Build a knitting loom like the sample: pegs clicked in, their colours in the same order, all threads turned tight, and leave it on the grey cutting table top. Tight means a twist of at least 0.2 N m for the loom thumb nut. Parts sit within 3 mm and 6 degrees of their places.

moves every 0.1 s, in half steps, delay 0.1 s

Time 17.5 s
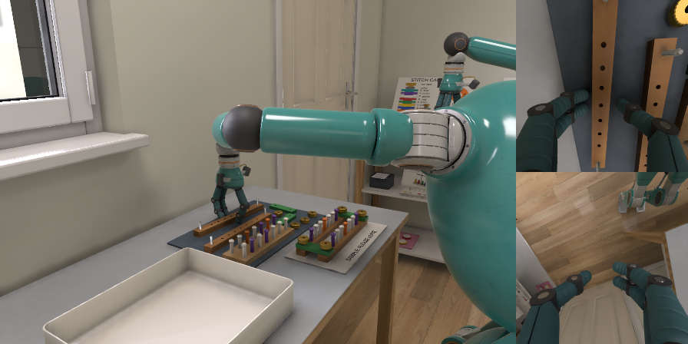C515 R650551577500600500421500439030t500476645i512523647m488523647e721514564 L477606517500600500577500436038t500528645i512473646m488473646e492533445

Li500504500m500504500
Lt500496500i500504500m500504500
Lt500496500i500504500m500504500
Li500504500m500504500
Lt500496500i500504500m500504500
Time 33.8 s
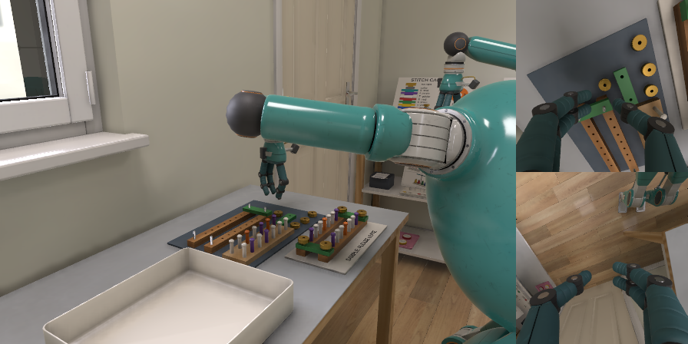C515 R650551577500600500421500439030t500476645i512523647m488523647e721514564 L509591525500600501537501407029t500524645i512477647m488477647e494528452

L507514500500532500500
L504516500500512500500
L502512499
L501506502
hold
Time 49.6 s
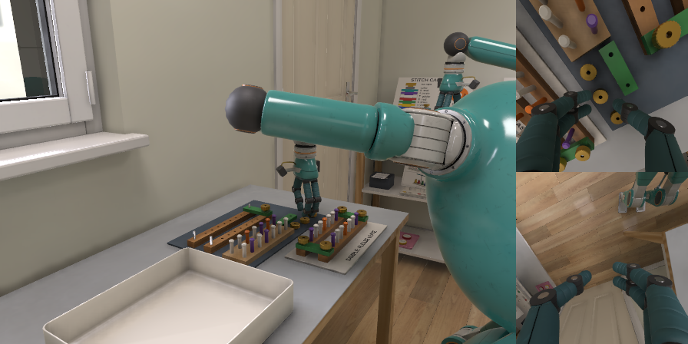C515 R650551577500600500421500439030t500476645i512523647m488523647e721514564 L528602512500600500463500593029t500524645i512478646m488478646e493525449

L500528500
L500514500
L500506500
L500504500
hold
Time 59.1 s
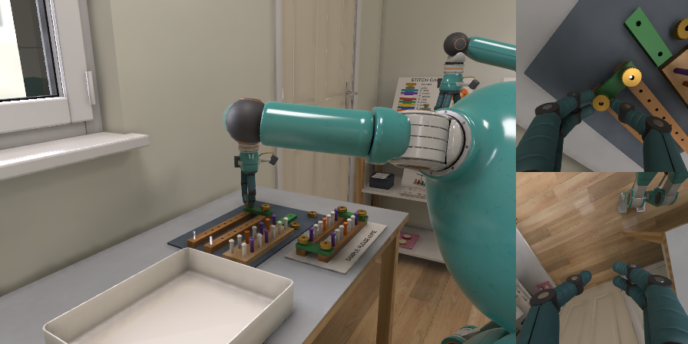C515 R650551577500600500421500439030t500476645i512523647m488523647e721514564 L490595526500600500518500402023t500521645i512481646m488481646e493530452

L513474495500444500500t500507500
L516486495500426500500i500494501e500484496
L516494493500420500500
L516498493500418500500
L519500493500416500500m500499501
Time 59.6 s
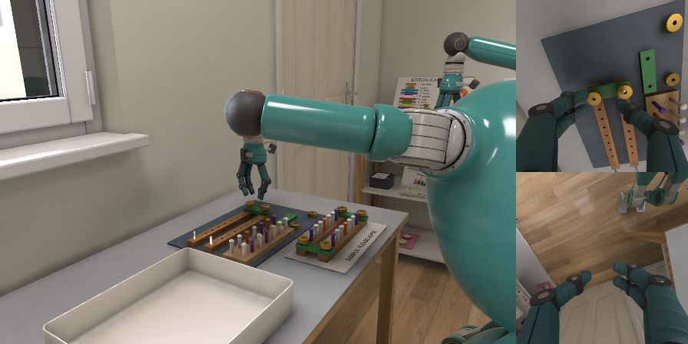C515 R650551577500600500421500439030t500476645i512523647m488523647e721514564 L495592525500600500575500434037t500528645i512473647m488473646e494527450

L519500493500416500500t500501501
L519500493500416500500
L519500493500416500500e501490495
L519500493500416500500e501488495
L519500493501416502500e500492493
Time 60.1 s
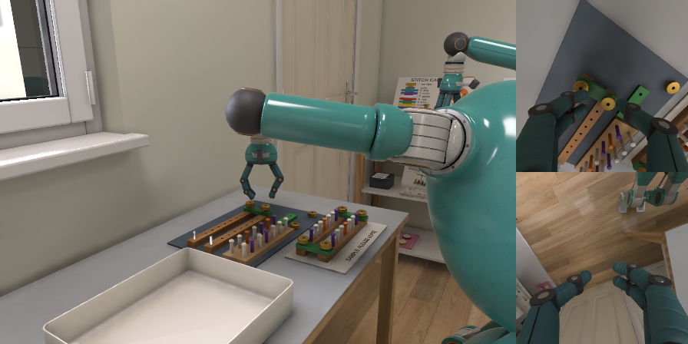C515 R650551577500600500421500439030t500476645i512523647m488523647e721514564 L500591523500600500600500508039t500529646i512473647m488472647e494525449

L519502493500416500500e501494497
L519500493500416500500
L519500493500416500500
L519500493500416500500
L519500493500418500500
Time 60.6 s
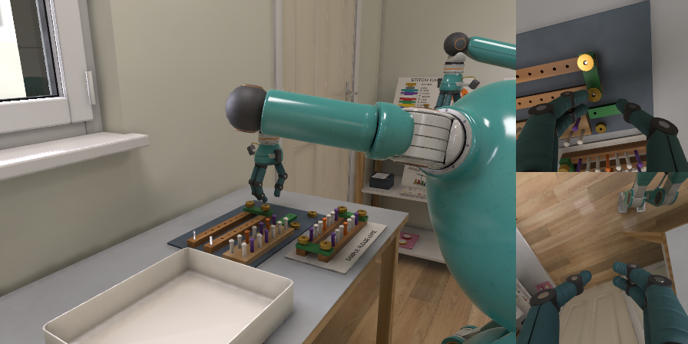C515 R650551577500600500421500439030t500476645i512523647m488523647e721514564 L505592521500600500564500577039t500529646i512473647m488472647e494524448

L519500493500418500500
L519500493500416500500e501488495
L519500493501416502500
L521500492500418500500
L519500493500416500500
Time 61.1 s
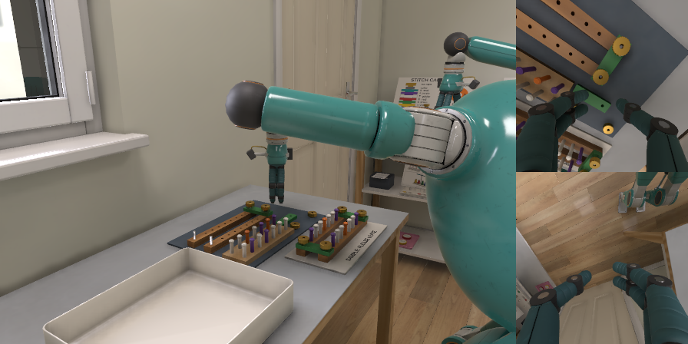C515 R650551577500600500421500439030t500476645i512523647m488523647e721514564 L511592519500600500490500600039t500529646i512473647m488472647e494522447

L516500493500416500500
L519500493500416500500
L518504494500420500500e502490499
L516508495500432500500
L511512496500448500500
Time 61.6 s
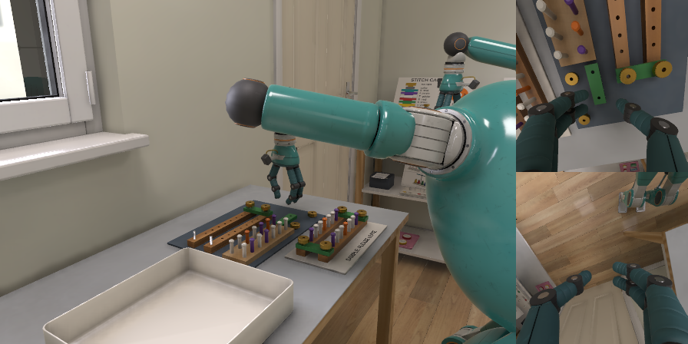C515 R650551577500600500421500439030t500476645i512523647m488523647e721514564 L516592517500600500425500566039t500529646i512473647m488472647e494521447

L507516496500472500500
L503516498
L500510500
L500506500
hold
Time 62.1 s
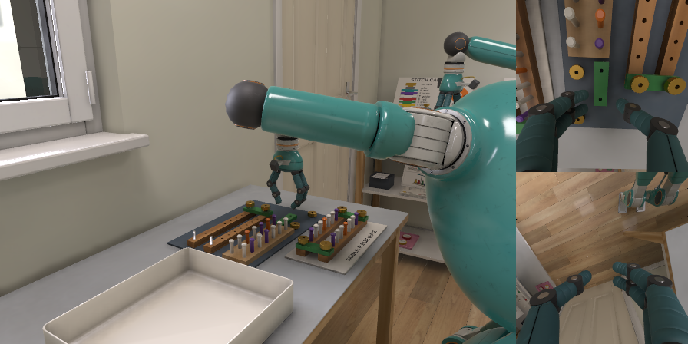C515 R650551577500600500421500439030t500476645i512523647m488523647e721514564 L517596517500600500417500556039t500529646i512473647m488472647e494522447

hold
hold
L502516499500498500500
L503534498
L502542499
L501538502
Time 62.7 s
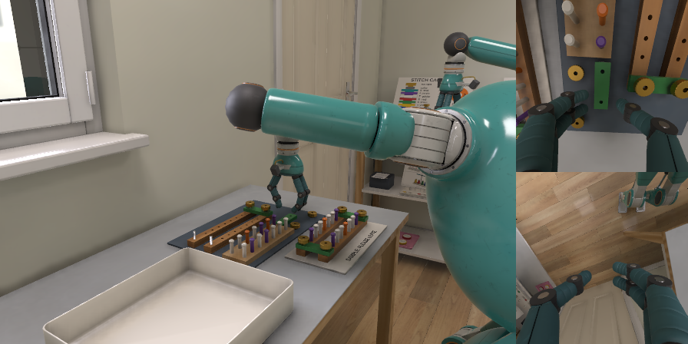C515 R650551577500600500421500439030t500476645i512523647m488523647e721514564 L517601516500600500417500556039t500529646i512473647m488472647e494525448

L500530500
L500520500
L500512500
hold
hold
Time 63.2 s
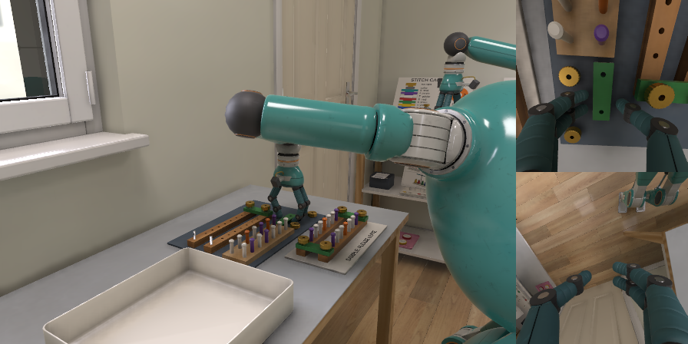C515 R650551577500600500421500439030t500476645i512523647m488523647e721514564 L517606517500600500417500556039t500529646i512473647m488473647e493527449

Lt500495500i500504500m500505500
Lt500494500i500505500
Li500505500
Lt500494500i500505500m500505500
Lt500494500i500505500m500505500
Lt500494500i500505500m500505500
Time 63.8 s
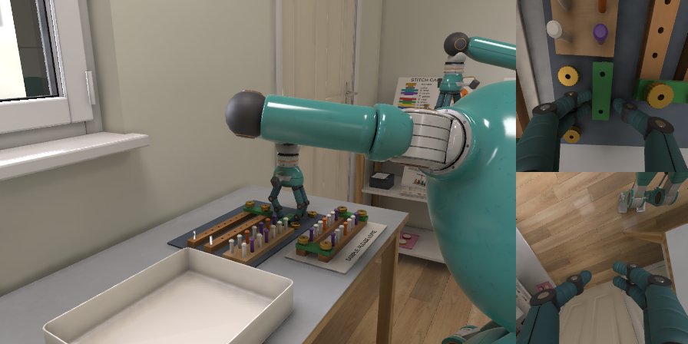C515 R650551577500600500421500439030t500476645i512523647m488523647e721514564 L517606517500600500417500556028t500523646i512479647m488478647e493527449

Lt500493499i500505500m500505500
Lt500498499i500501500m500505500
Lt500495498i500504499m500503499
Lt500488496i500508497m500507497
Lt500482493i500512496m500511496
Lt500482493i500513496m500512496
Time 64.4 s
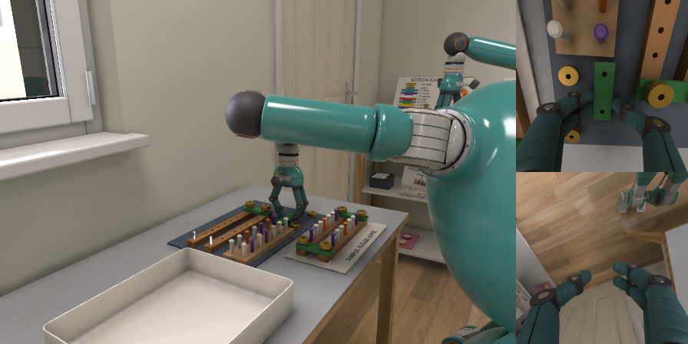C515 R650551577500600500421500439030t500476645i512523647m488523647e721514564 L517606517500600500417500556022t500520646i512482647m488482646e493527449

L501500497i500513495
L499482498
L499458498
L491434493500506500500
L478426483500518500500e504464467
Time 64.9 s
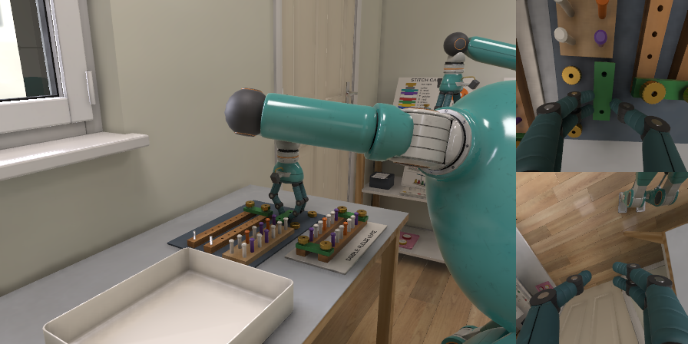C515 R650551577500600500421500439030t500476645i512523647m488523647e721514564 L517600516500600500417500556021t500520645i512482647m488482646e494524447

L454450462500542500500
L431484443499562498500
L421500433499570498500
L420500431500572500500t500487495i500512496m500511496
L421500433500572500500i500513495
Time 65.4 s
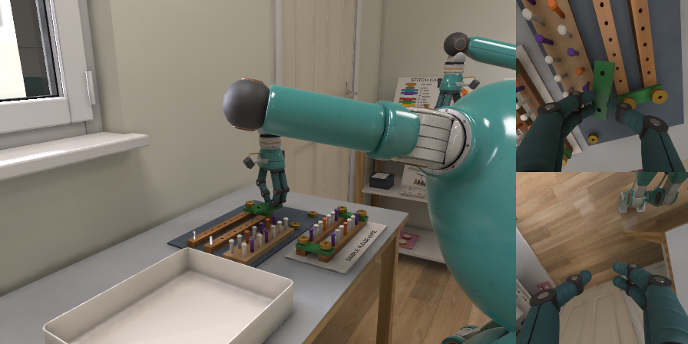C515 R649551577500600500421500439030t500476645i512523647m488523647e721514564 L501592503500600500454500589015t500515644i512484646m488483646e494521427

L421500433498572501500t500488496
L418500432498572501500t500489496m500512495
L418500432500572500500
L421500433500574500500
L424502436500572500500
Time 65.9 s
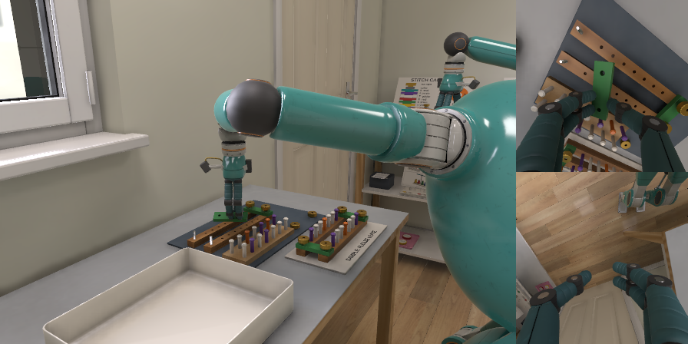C515 R650551577500600500421500439030t500476645i512523647m488523647e721514564 L478592484500600500520499598015t500515644i512484646m488483646e498520412

L437508449498558501500
L454516462498542501500
L477516481500522500500
L493514492
L500508500
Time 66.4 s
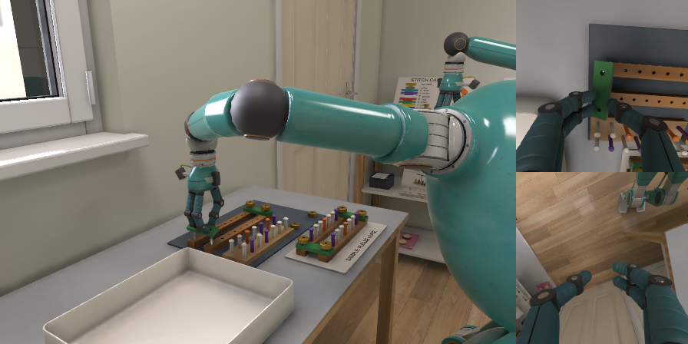C515 R650551577500600500421500439030t500476645i512523647m488523647e721514564 L466595474501600500556500583015t500515644i512484646m488483646e499520409

L501504502
hold
L500502500
hold
Lt500489496m500513494
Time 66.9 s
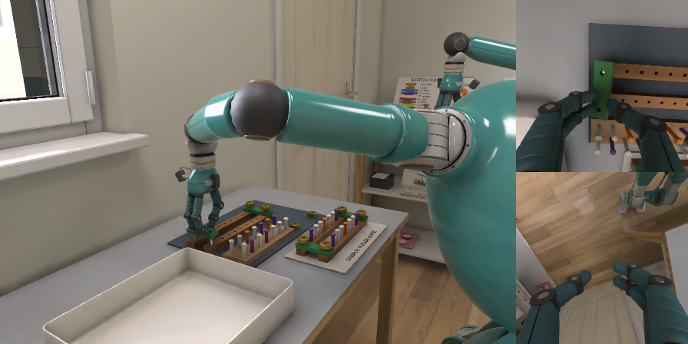C515 R650551577500600500421500439030t500476645i512523647m488523647e721514564 L466596474500600500556500583015t500515644i512484646m488483646e499520409

hold
hold
L502502503500496500500
L503506505500490500500
L503510505
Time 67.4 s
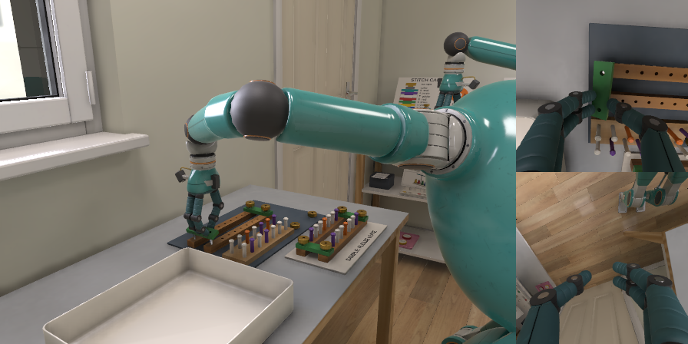C515 R650551577500600500421500439030t500476645i512523647m488523647e721514564 L466596474500600500554500584015t500515644i512484646m488483646e499521410

L502514503
hold
hold
hold
hold
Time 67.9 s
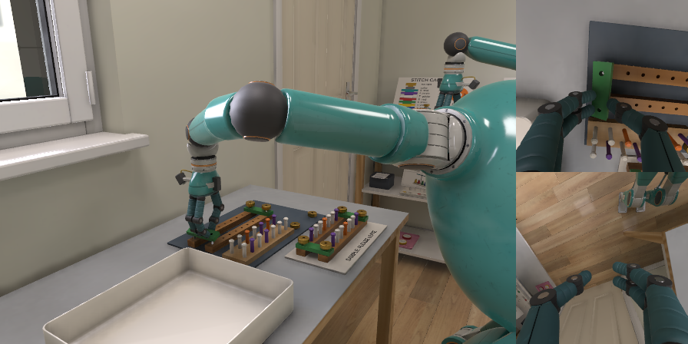C515 R650551577500600500421500439030t500476645i512523647m488523647e721514564 L466597475500600500552500585015t500515644i512484646m488483646e499521410

L500514500
L500524500
L500528500
L500532500t500487494i500512496m500511496
L500532500
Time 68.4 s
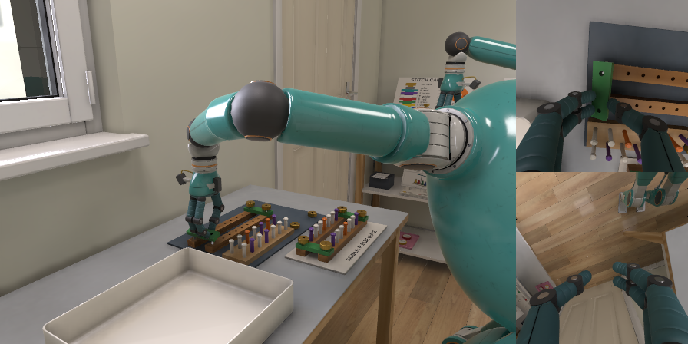C515 R650551577499600500421500439030t500476645i512523647m488523647e721514564 L466598475499600501552500585015t500515644i512483646m488483645e499521410

hold
L500532500
hold
L500530500
L500520500
L500510500
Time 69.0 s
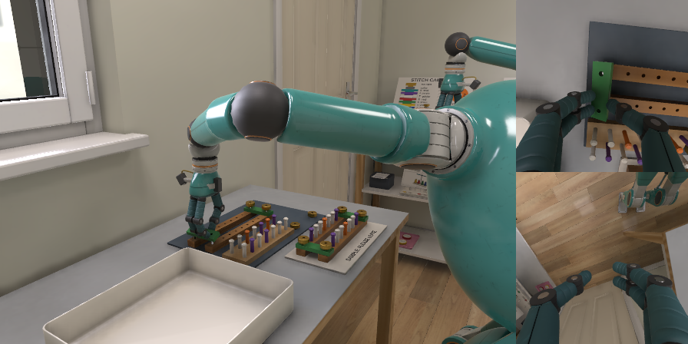C515 R650551577499600500421500439030t500476645i512523647m488523647e721514564 L466598475499600500552501585015t500514643i512483645m488482645e499521410

L500506500497500499500
L501502502495500503500
L502500503490500506500
L502500503483500510500e492498526
L503502505479502515500
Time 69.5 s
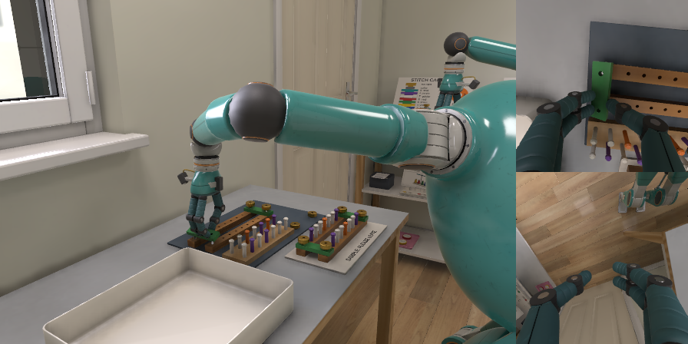C515 R650551577500600500421500439030t500476645i512523647m488523647e721514564 L466597475495600494552508585014t500514643i512483646m488482646e498521413

L503502505477502516500
L503502505475500517500
L501500506477500516500
L501500506482500513500
L502500503488500507500
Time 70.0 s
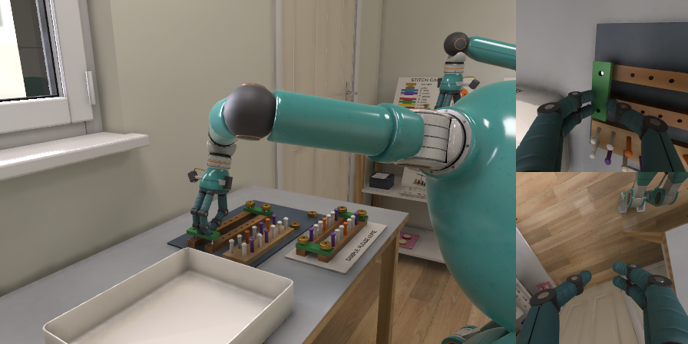C515 R650551577500600500421500439030t500476645i512523647m488523647e721514564 L467598476481594473549533580014t500514643i512483647m488482646e495523423

L501500502493500504500
hold
hold
hold
Lt500489496i500513495m500513496
L502502499
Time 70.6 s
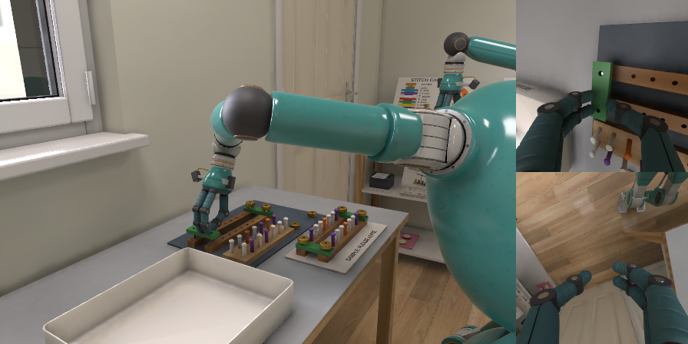C515 R650551577500600500421500439030t500476645i512523647m488523647e721514564 L467598476478592469548538579014t500514643i512483647m488482646e494523424

hold
L501502497
hold
hold
hold
L501502502497500502500
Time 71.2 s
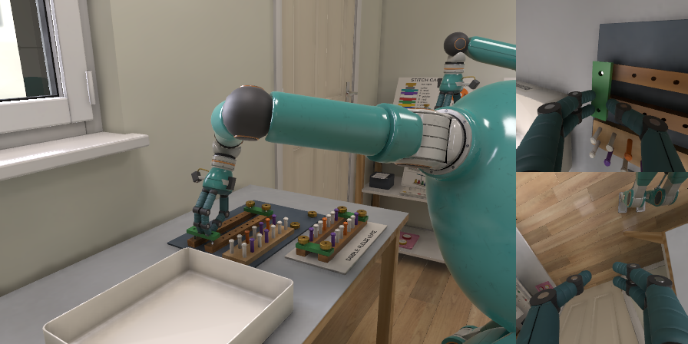C515 R650551577500600500421500439030t500476645i512523647m488523647e721514564 L467598476478592469548538579014t500514644i512483647m488483646e495523424

L501504502495500503500
L501506502
L500508500498500501500
hold
L500502500
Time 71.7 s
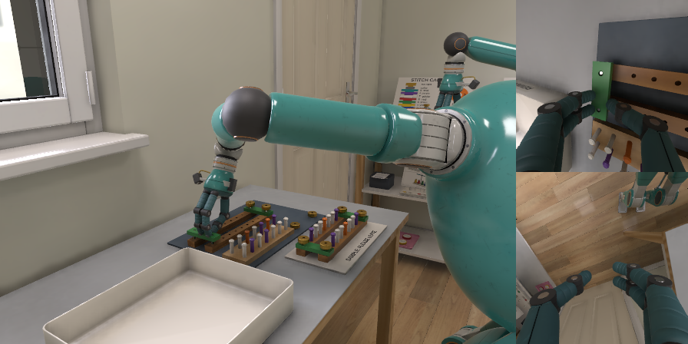C515 R650551577500600500421500439030t500476645i512523647m488523647e721514564 L467599476477591466548541578014t500514644i512483647m488483646e494524426

hold
hold
L500506500
L500512500
L500512500
L500510500
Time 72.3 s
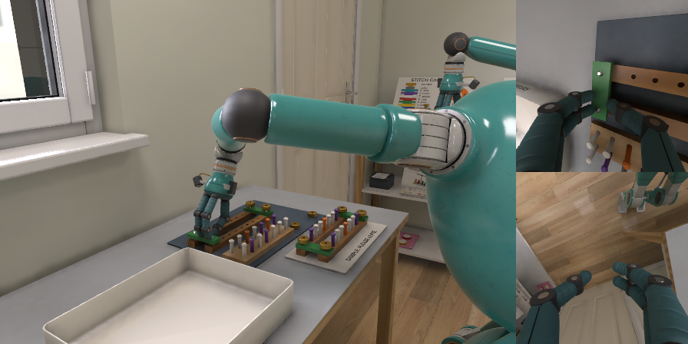C515 R650551577500600500421500439030t500476645i512523647m488523647e721514564 L467601476477591466548541578014t500514644i512483647m488483646e494525426

hold
hold
hold
Lt500495499i500507498m500507498
L499502498t500501500i500501500m500501500
L499500498t500502500i500499500m500499500
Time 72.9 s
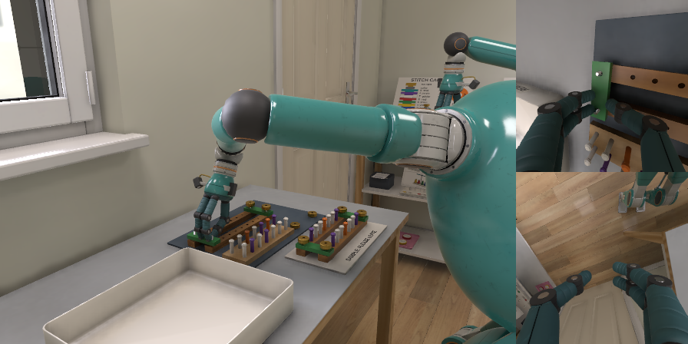C515 R650551577500600500421500439030t500476645i512523647m488523647e721514564 L467602476477591466548541578015t500514643i512482647m488482647e494525426

L499498498502498499500t500503500i500497500m500497500
L499490498510498494500t500504501i500495500m500496500
L498482497520500486500t500504500m500496500
L498470497533500478500t500504501
L501460497542496473500t500504501
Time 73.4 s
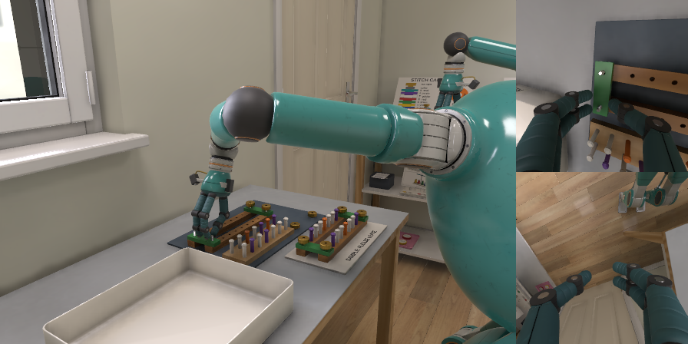C515 R650551577500600500421500439030t500476645i512523647m488523647e721514564 L467598476487597480550524583024t500519644i512478647m488478647e496522418

L517462506536480479500t500504502
L536474518527460486500t500504501
L558488531515440494500
L574496538505426497500
L581500543502422499500
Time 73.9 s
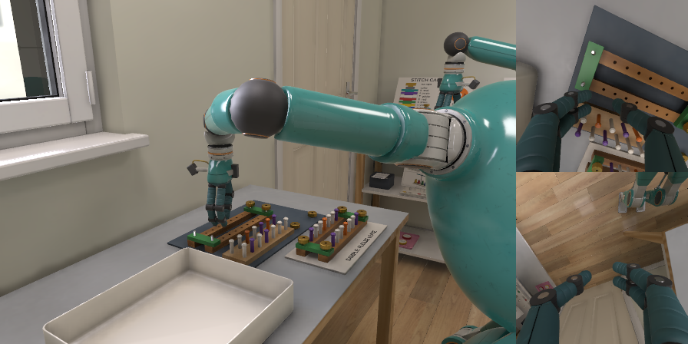C515 R650551577500600500421500439030t500476645i512523647m488523647e721514564 L480592482500600500511500599029t500524645i512477647m488477647e499520411

L580500541500420500500
L580500541500420500500e491498531
L580500541500420500500e490494538
L580500541500420500500
L580500541500420500500
